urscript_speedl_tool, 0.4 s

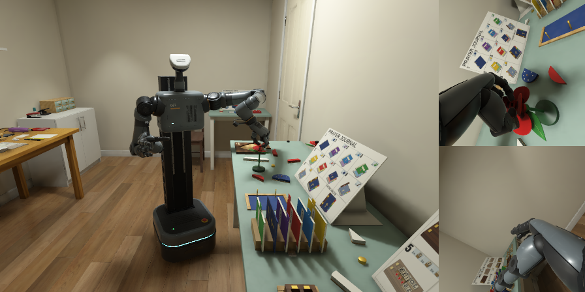R -267 309 1005, 85 -17 -49, -49 5 -87, 96, tips 17 -13 122, 29 106 123, 6 107 125, -18 107 121. L 233 397 1238, 17 96 22, -77 -1 64, 6, tips 17 -30 108, 25 -59 109, 6 -45 67, -13 -41 60. Base. Camera 538, 0 31 95, 100 -1 0

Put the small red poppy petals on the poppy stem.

speedl(in_tool([0.000, 0.000, 0.000, 0.00, 0.00, 0.00]), a=5) # right
rq_move(0) # right
set_thumb([0.000, 0.000, 0.000]) # right
set_index([0.000, 0.000, 0.000]) # right
set_middle([0.000, 0.000, 0.000]) # right
set_ring([0.000, 0.000, 0.000]) # right
speedl(in_tool([0.004, 0.003, 0.023, -0.03, -0.01, 0.03]), a=5) # left
rq_move(255) # left
set_thumb([0.000, 0.000, 0.000]) # left
set_index([0.000, 0.000, 0.000]) # left
set_middle([0.000, 0.000, 0.000]) # left
set_ring([0.000, 0.000, 0.000]) # left
set_base([0.000, 0.000, 0.000])
